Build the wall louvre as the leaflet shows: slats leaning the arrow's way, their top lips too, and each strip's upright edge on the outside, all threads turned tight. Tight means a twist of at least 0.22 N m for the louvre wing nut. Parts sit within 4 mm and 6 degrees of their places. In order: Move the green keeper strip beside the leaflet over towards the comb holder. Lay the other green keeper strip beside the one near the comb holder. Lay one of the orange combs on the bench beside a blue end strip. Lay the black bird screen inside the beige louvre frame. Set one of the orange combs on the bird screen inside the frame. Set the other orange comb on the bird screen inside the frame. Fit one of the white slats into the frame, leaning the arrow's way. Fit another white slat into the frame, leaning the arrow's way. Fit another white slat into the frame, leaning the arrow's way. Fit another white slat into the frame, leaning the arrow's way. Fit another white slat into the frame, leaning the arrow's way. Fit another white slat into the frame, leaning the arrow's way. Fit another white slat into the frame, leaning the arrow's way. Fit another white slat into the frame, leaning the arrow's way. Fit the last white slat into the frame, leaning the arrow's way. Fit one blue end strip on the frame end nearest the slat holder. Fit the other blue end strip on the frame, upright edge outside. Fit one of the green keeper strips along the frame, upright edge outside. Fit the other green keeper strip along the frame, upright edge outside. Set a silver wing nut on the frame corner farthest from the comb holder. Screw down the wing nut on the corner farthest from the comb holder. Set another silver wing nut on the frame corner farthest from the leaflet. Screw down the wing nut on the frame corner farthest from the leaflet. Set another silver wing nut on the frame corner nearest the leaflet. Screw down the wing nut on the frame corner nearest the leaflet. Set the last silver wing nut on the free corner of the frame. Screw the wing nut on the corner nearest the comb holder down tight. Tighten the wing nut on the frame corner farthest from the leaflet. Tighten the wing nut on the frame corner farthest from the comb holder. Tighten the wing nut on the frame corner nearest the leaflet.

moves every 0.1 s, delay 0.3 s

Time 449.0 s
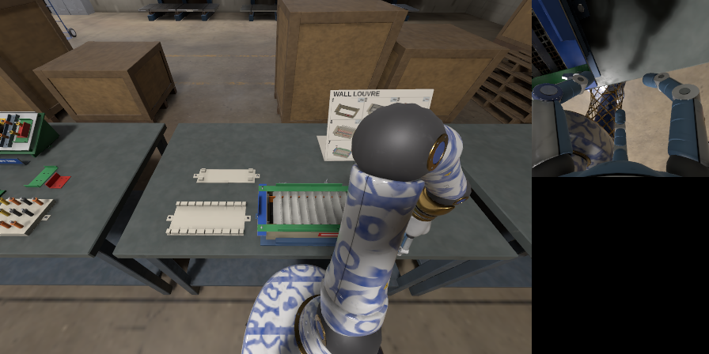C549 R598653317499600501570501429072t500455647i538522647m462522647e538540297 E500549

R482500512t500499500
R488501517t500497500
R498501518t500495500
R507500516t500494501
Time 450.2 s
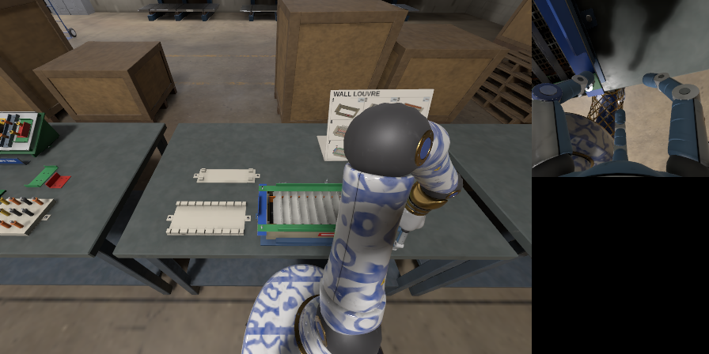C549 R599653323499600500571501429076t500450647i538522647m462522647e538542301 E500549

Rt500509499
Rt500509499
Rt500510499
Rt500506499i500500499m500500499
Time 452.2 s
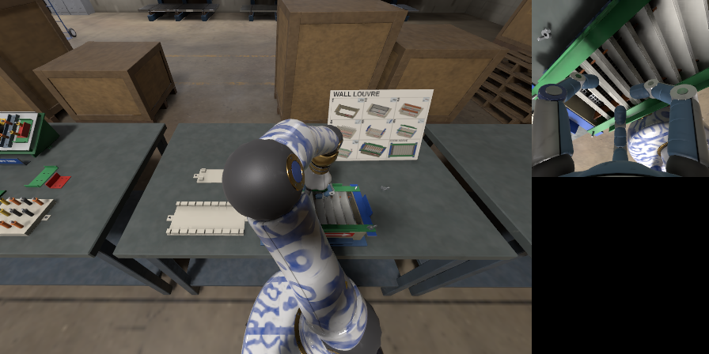C549 R529644357500600500532500405038t500464638i520511632m480511632e495549290 E500549

R437500530500511501500t500505499i501500500m500500501
R437499530500511502500t500505498i498499499m502499499
R441499528500511502500t500508497i495497497m505497497e483527514
R449500525500510501500t500502501i503502502m497502502e486526515
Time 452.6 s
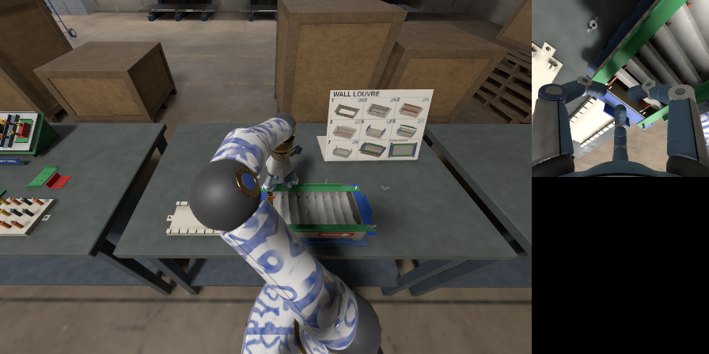C549 R505643368501600500518500402025t500474632i515508630m485509630e483560292 E500549

R462501520500507501500m495503503e493519513
R475500513501504502500e497512510
R487500508501503502500
R495500503500501501500
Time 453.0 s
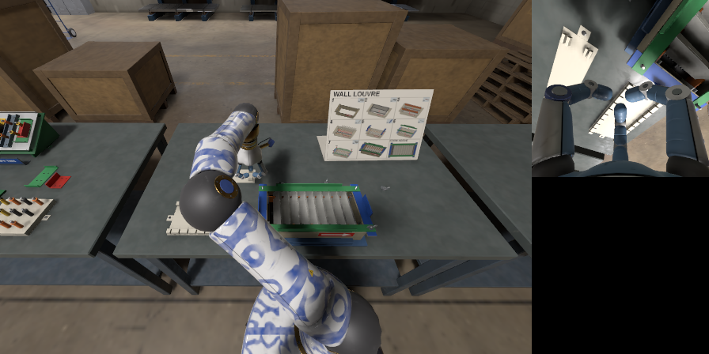C549 R483643379501600500503500400025t500478632i517510631m483510632e478570298 E500549

R500500501
hold
hold
hold
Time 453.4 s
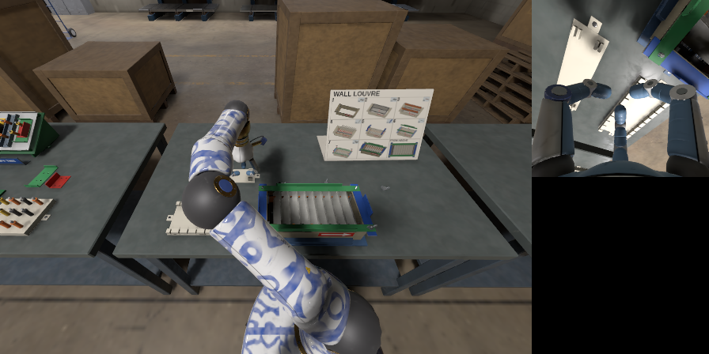C549 R479643381500600500501500400029t500478633i520511633m480511633e477572299 E500549

B500499500
B502491500
B506477500
B509463500
B512453500
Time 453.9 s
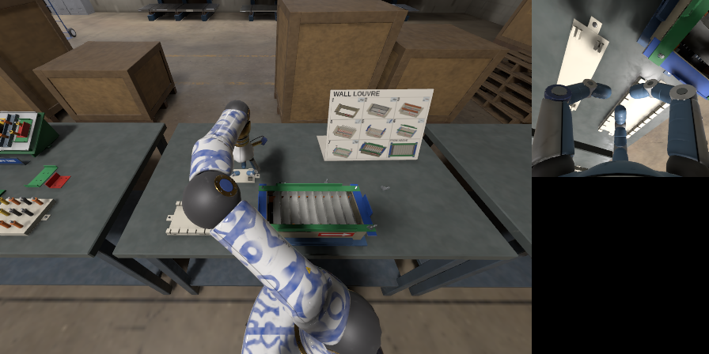C549 R480643381500600501501501400029t500478633i520511633m480512633e477571300 E500549

B513446500
B514445500
B513448500
B511456500
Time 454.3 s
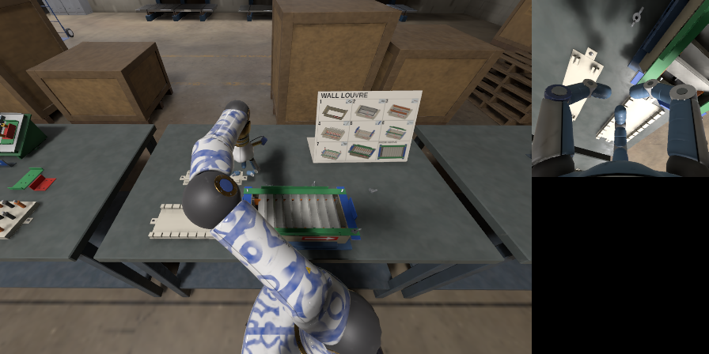C549 R479643381500600501501501400029t500478633i520511633m480512633e477572300 E500549

B508467500
B504481500
hold
hold
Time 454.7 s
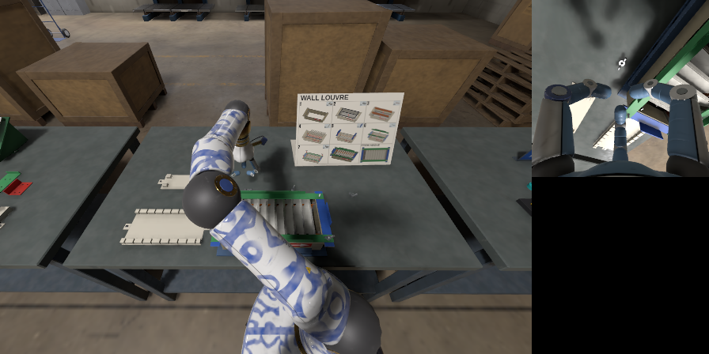C549 R479643381499600500501500400029t500478633i520511633m480512633e477572300 E500549

hold
hold
hold
hold
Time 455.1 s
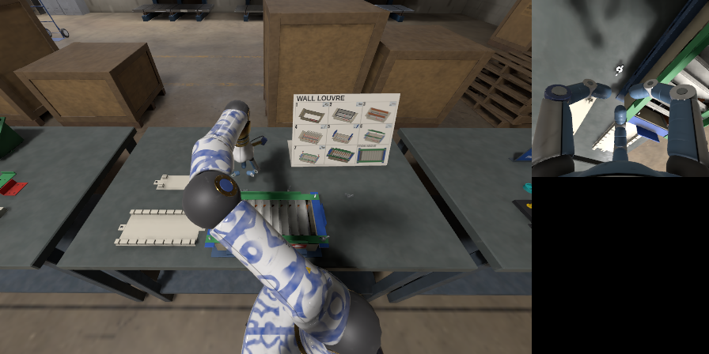C549 R479643381500600500501500400029t500478633i520511633m480512633e477572300 E500549

R500513500
R499527499
R499537499
R499540499
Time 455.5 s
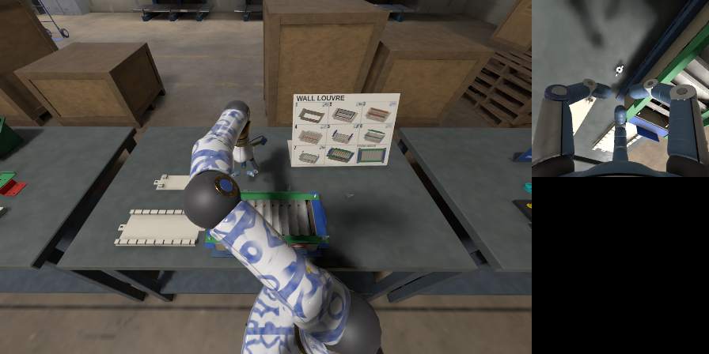C549 R479645381500600501501501400029t500478633i520511633m480512633e477572300 E500549

R499531499500501500500
R499520499
R500509500
hold
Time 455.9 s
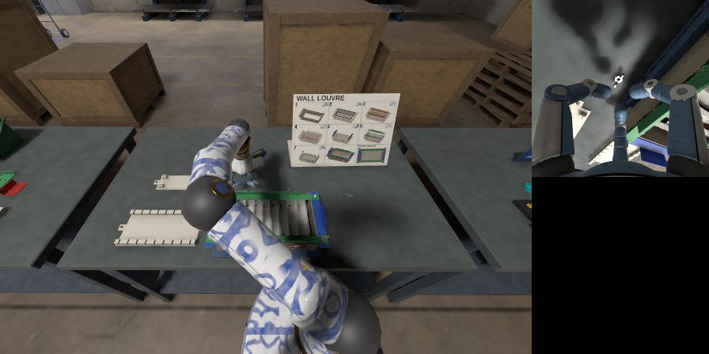C549 R479660380500600500501500400029t500478633i520511633m480512633e474578301 E500549

hold
hold
R498510499500502500500
R496520499500504500500e493513501
R497522499
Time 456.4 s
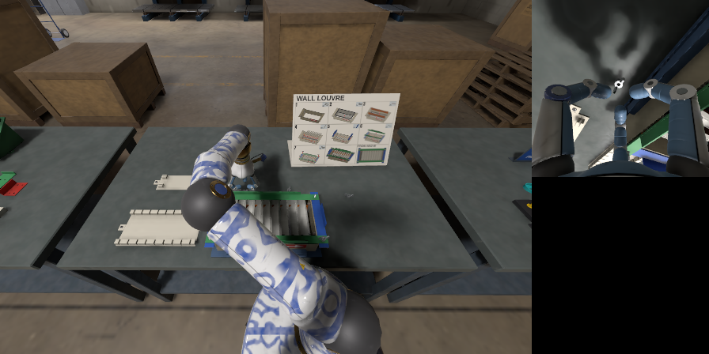C549 R479663380500600500501500400029t500478633i520511633m480512633e474579302 E500549

R498520499500502500500
R499517499
R500513500
R500507500
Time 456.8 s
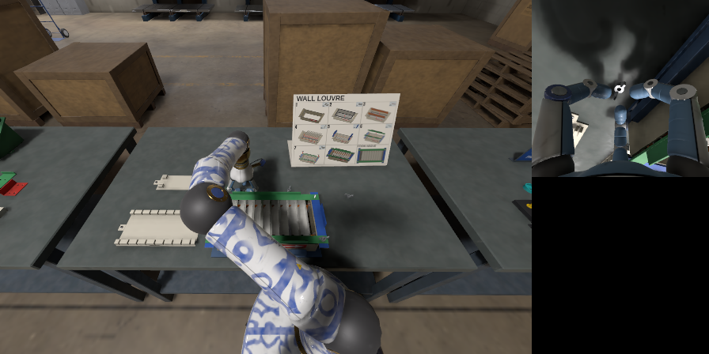C549 R478671380500600500497500400029t500478633i520511633m480512633e472584303 E500549

hold
R500501500t500499500
hold
Rt500504500i498499500m502499500
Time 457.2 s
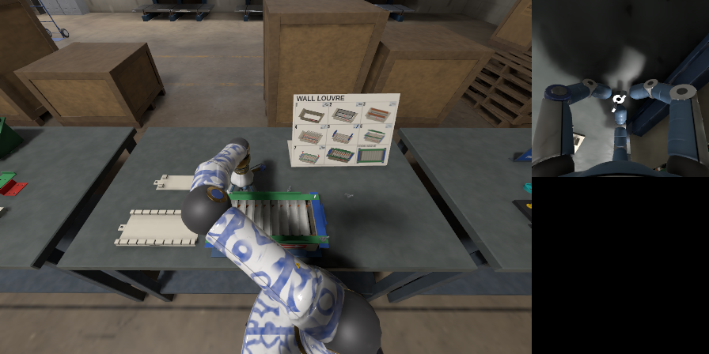C549 R477675380500600500496500400029t500478633i520511632m480511633e471586303 E500549

Rt500505500i496498500m504498500
Rt500505500
Rt500504500i496498500m504498500
Ri496498500m504498500
Rt500503500m504498500
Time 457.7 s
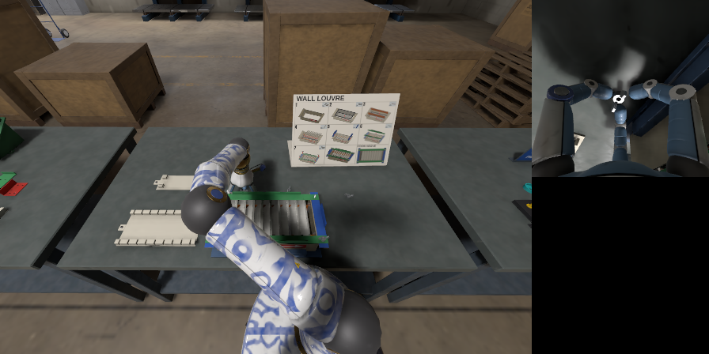C549 R477675380500600500496500400023t500481632i517510632m483510632e471586303 E500549

Rt500503500i496498500m504498500
Rt500499500m504497500
Ri501500500m504497500
Rm504497500
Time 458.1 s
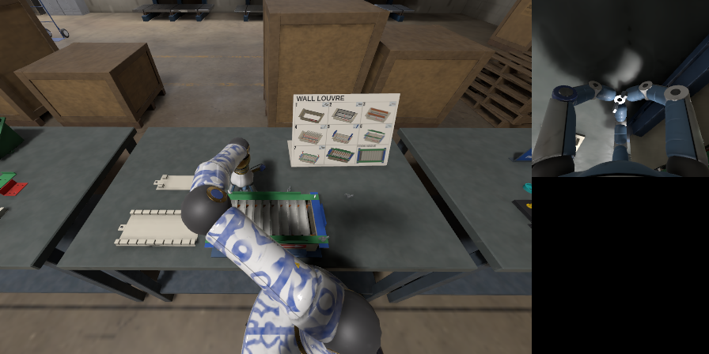C549 R477675380500600500496500400015t500485632i513508632m487508632e471586303 E500549

Rt500502499i499499499m501499499
Rt500504498i495497497m502499498
Rt500506497i492495495m504498496
Ri493495496
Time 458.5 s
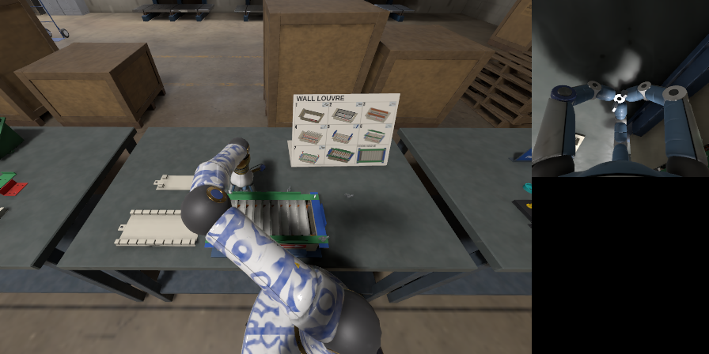C549 R477675380500600500496500400013t500483632i513508632m490506632e471586303 E500549

Rm504497497
hold
R500498500
R500487500m504498498
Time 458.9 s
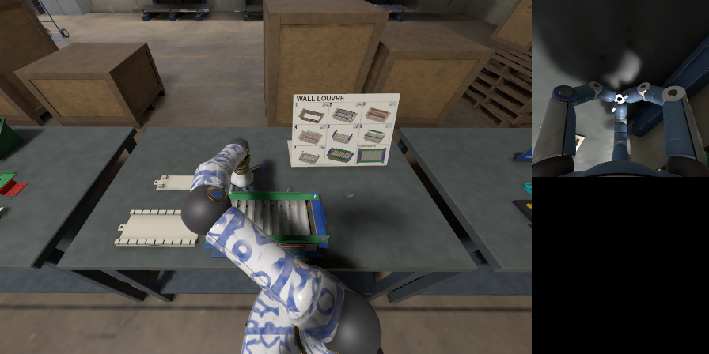C549 R477675380500600500496500400010t500485631i511507631m491506631e471586303 E500549

R500474500
R500462499e502488492
R501454499500499500500e500490490
R501450493500490500500e503482487
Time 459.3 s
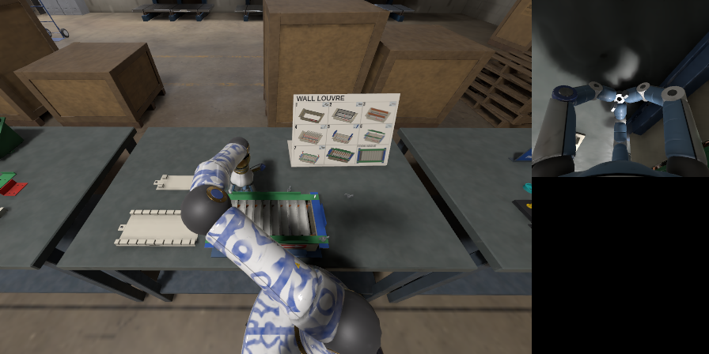C549 R477672380500600500496500400010t500485632i511507631m490505631e472583302 E500549

R502451486500479500500e507472483
R503467477500466500500e507470478
R504487470500455499500
R504498466500450499500
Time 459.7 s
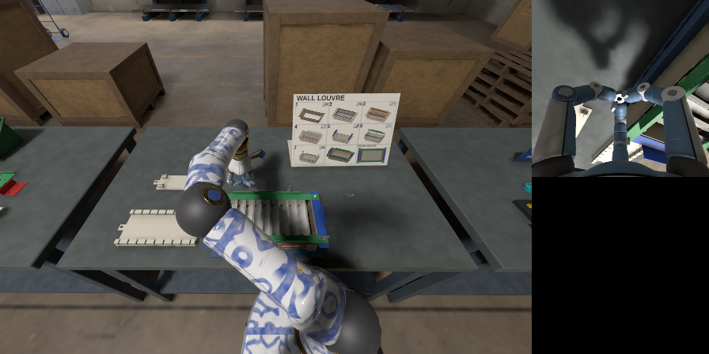C549 R478651378499600501506501400010t500485632i511507631m491505631e473574296 E500549

R504501465499449499500i495494496m504499497
R504501466499449500500
R504501466500448500500e519474477
R504501466500448499500
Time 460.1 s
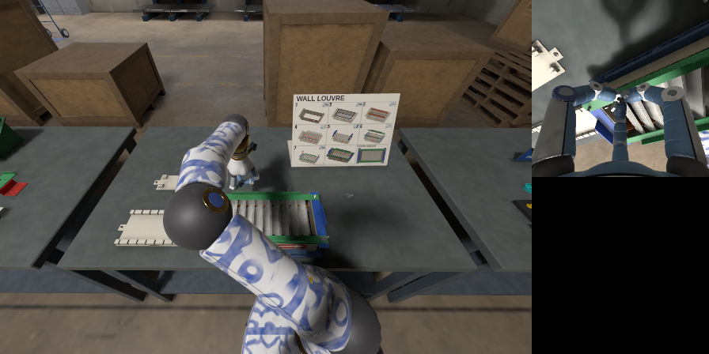C549 R479646363499600500574501433010t500485632i511507631m491505631e478561284 E500549

R503501467500448499500
R501502470500449500500
R500501471500449500500
R498501473500448499500
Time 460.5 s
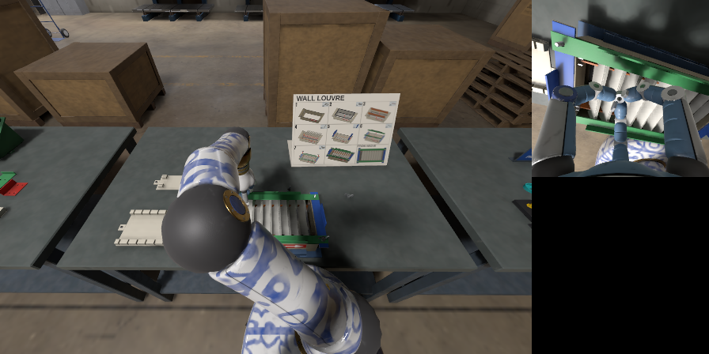C549 R481647348500600500600500505010t500485632i511506631m491506631e488549275 E500549

R496501475500448499500
R495501477500449499500t500505497m503498499e520490495
R493501479499449500500e517492497
R491501481499449500500e515494499
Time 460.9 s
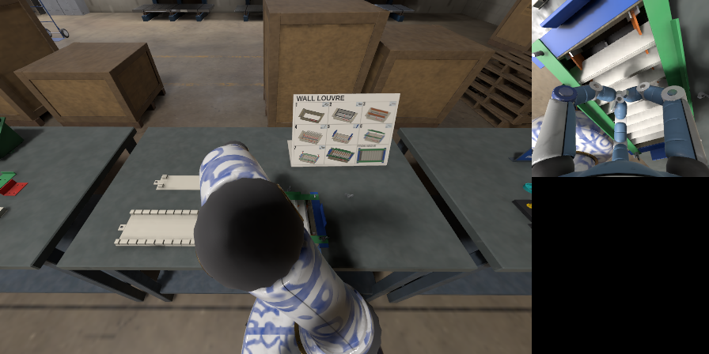C549 R480648337500600500574500568010t500485632i511506631m491506631e500541271 E500549

R490501484500449500500e512495500
R488502486500448500500
R486501488500448500500
R484501490500449500500
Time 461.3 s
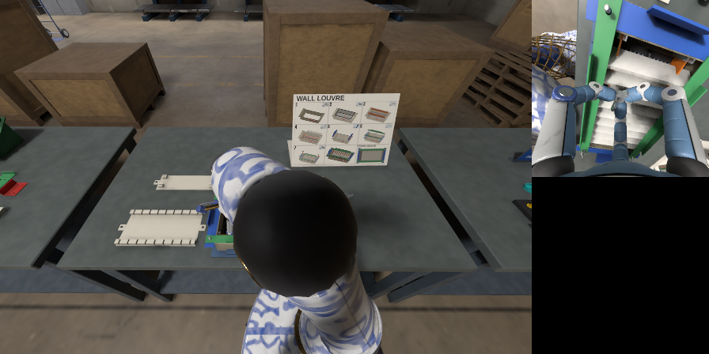C549 R477648328501600500505500600010t500485632i511506631m491506632e507538269 E500549

R483501492500449500500
R481502493500448500500
R480502494500449500500e493503503
R480501495500449500500e492504503
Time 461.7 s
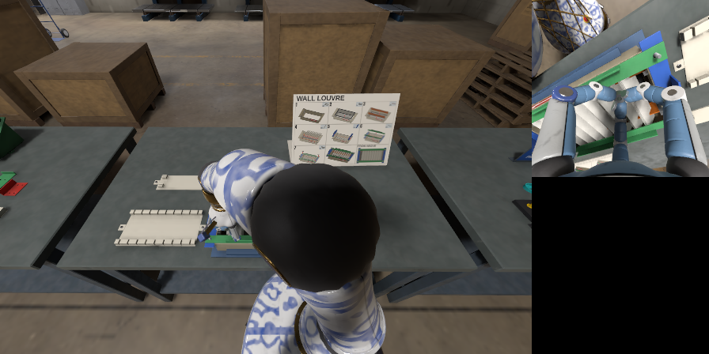C549 R469649323501600500426500567010t500485632i511506631m491506632e508538271 E500549

R481501495500449500500e494503504
R481501495500450501500e495503505
R482501495500453501500
R485501496500460500500
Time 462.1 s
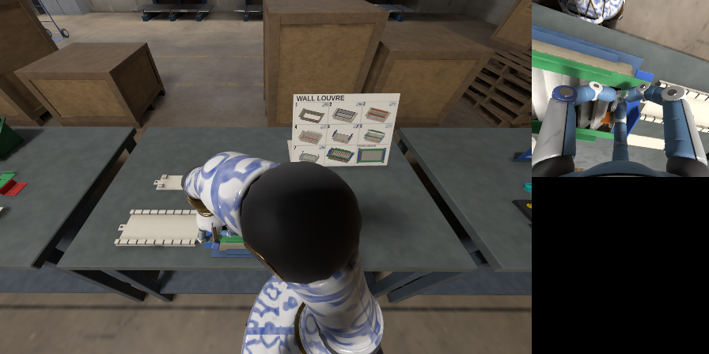C549 R461650321501600501400501496010t500485632i511506631m491506632e505539272 E500549

R488501497500468500500
R492501498500478501500
R496500499500487501500
hold
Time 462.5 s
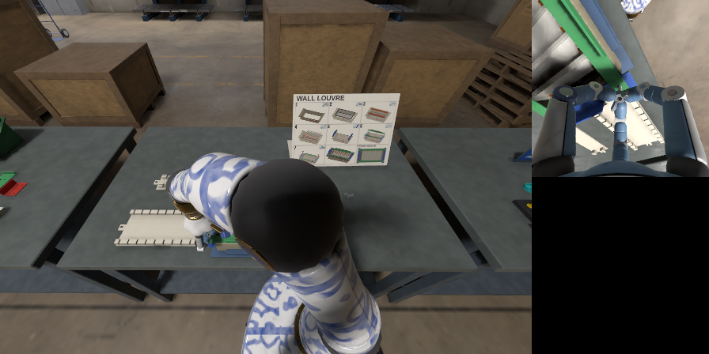C549 R455650319501600500417501444010t500485632i511506631m491506632e503540275 E500549

R499500500501499500500
hold
R500499500500500500500
hold
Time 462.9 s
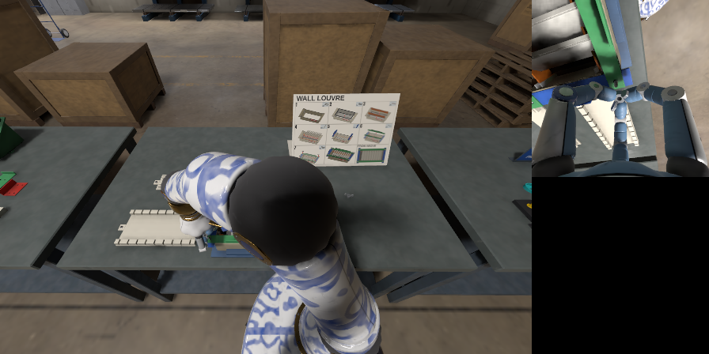C549 R453651319500600500428500430010t500485632i511506631m491506632e503541275 E500549

R501500500
R502501500
R502502501
R503503502t500506497i494494496m502499499
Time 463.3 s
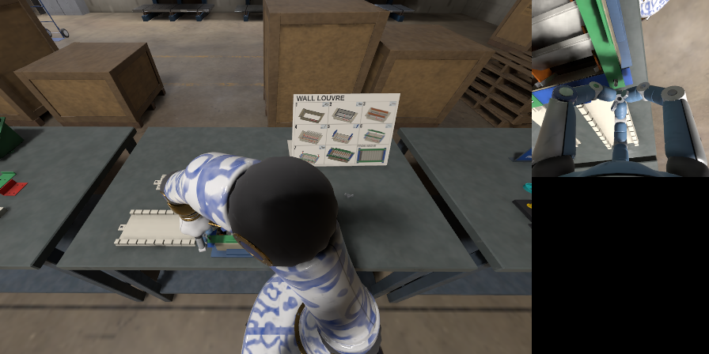C549 R453650319500600501428500430010t500485632i511506631m491506632e503541275 E500549

R503503502
R504503502
R504503501
R502504501
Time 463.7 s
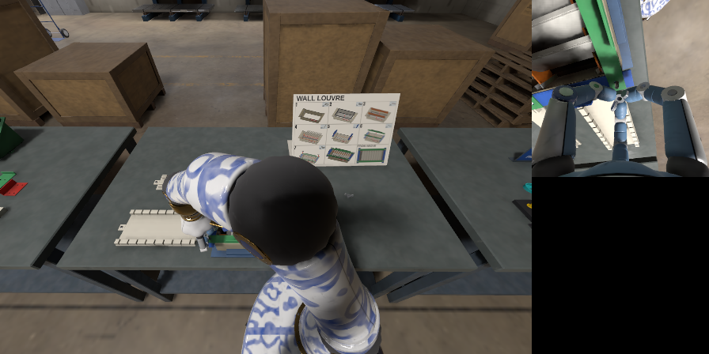C549 R454652320500600501428500430010t500485632i511506632m490506632e503541276 E500549

R500504500
R500504500
R500504500
R500505500
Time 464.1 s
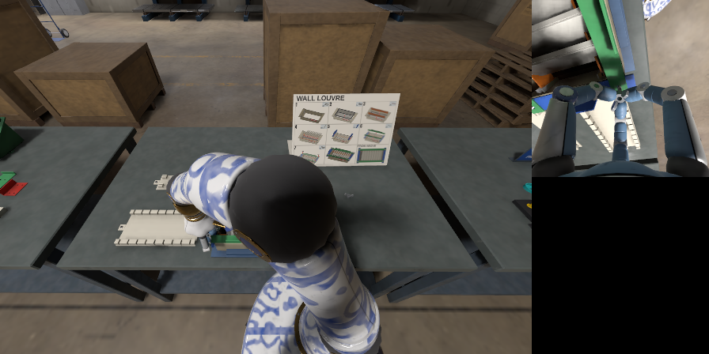C549 R455653320500600501428500430010t500485632i511507632m490506632e503541276 E500549

R500505500
R500504500
R500503500
R500502500
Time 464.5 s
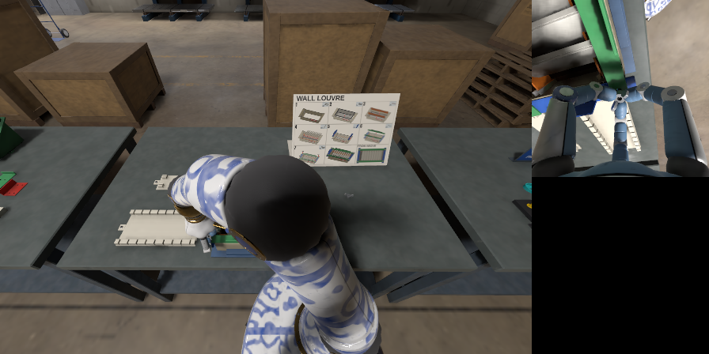C549 R455656320500600501428500430010t500485632i511507632m490506632e502542277 E500549

hold
hold
R501500500t500503498i497497498m501499499
R501499500t500500501i499500500m501500500
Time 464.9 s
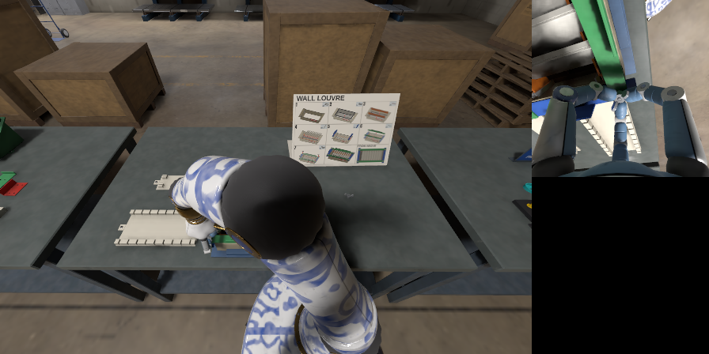C549 R455656320500600501428500430010t500485632i511507632m490506632e501542277 E500549

R502498500t500499500i501500500m499500500
R502498500t500498500i502500500m499501500
R502498499500499500500t500498499i503500499m498501499
R502497499t500497499i503500499m498501499
Rt500492500i509503500m491505499
R500498499t500487502i515507500m484509499
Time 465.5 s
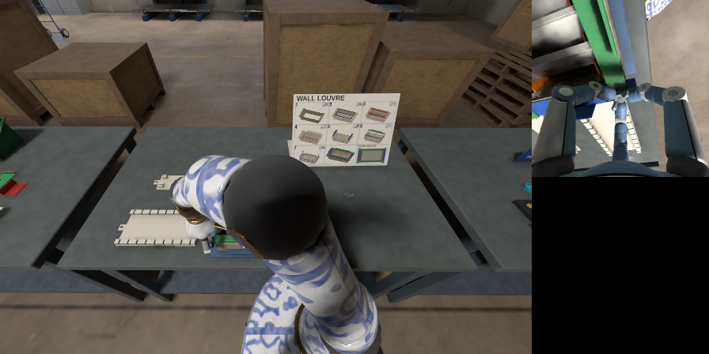C549 R455656320500600501429500430015t500483632i512509632m488508633e502541277 E500549

R499499498t500485504i521510503m483509504
R498499497t500486509i518510510m484509511
R498499497t500485512i512507513m488507513
R498499497t500490510m492504510
